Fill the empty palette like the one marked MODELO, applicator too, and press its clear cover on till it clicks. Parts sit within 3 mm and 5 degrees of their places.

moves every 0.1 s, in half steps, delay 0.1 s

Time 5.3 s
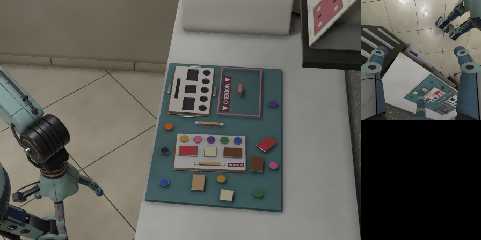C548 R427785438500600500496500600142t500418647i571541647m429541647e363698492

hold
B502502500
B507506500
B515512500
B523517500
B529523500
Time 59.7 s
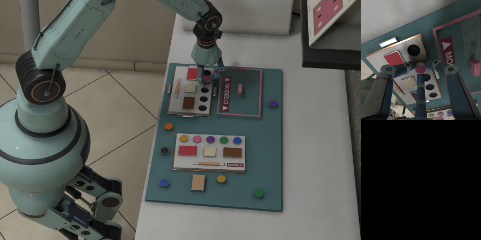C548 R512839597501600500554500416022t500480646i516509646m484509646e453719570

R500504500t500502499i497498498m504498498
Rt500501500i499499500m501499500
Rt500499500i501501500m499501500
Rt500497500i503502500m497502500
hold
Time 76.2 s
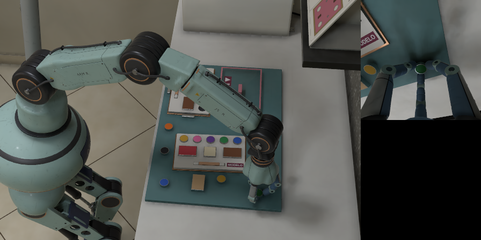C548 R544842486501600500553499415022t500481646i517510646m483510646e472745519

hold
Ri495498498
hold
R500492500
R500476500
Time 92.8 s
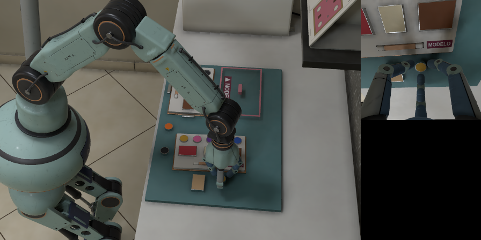C548 R519841499501600500579499438031t500476647i521512647m479512647e458724527

R500504500
hold
hold
hold
Rt500505500i495497500m505497500
hold
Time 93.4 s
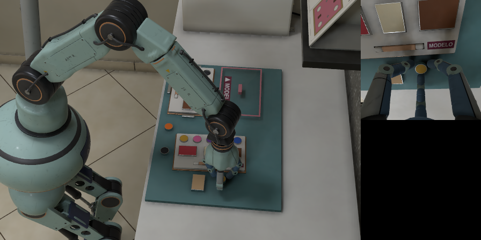C548 R519842499501600500578499438030t500477647i520512647m480512647e459724527

Rt500505500
Rt500504499i495497498m505497498
Rt500504498i495497497m505497497
Rt500505498i494496497m506496497
Rm506497498
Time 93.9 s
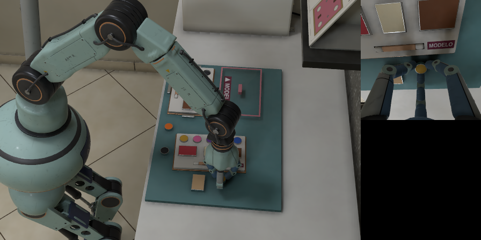C548 R519842499501600500578499438022t500481647i517510646m483509646e458724527

hold
hold
R500484500
R501464504
R500450529500506500500
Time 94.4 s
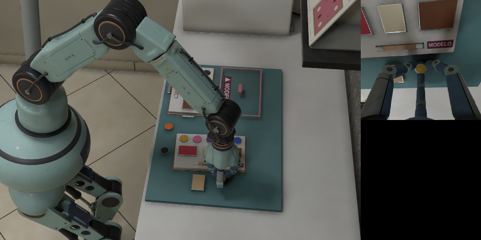C548 R519838499501600500578499438022t500481647i517509646m484509647e457722528

R498446559500512500500
R497462585500516502500
R495482601500518502500
R497494605500520500500
R494498607502520500500
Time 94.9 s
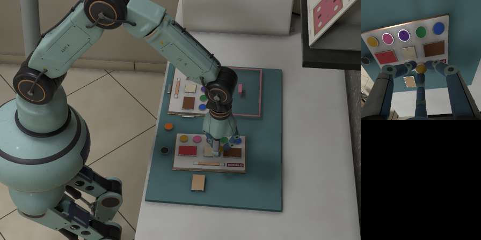C548 R518830522501600499568499427022t500481647i517509646m484509647e451714539

R494500609502518500500
R496500609502518500500
R496502609502518500500
R496502609500518500500
R496500607500518500500
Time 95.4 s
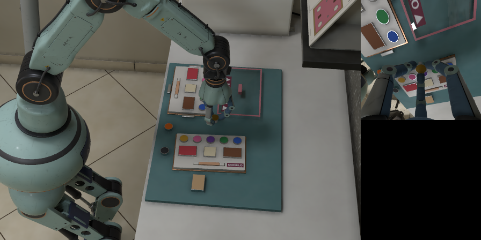C548 R516830555500600499553499415022t500481647i517509646m484509647e449712551

R496498607502520500500
R494500607502520498500
R494500607502518498500i494498498
R496500607502518500500
R497502605500518500500
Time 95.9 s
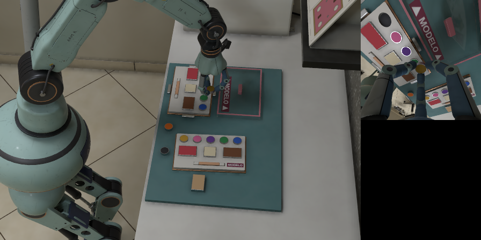C548 R514830582501600499538499408022t500481647i517510647m484509647e449713562

R497506605500518500500
R495510601502518500500
R496522581502516500500
R497532555502512500500
R498530528
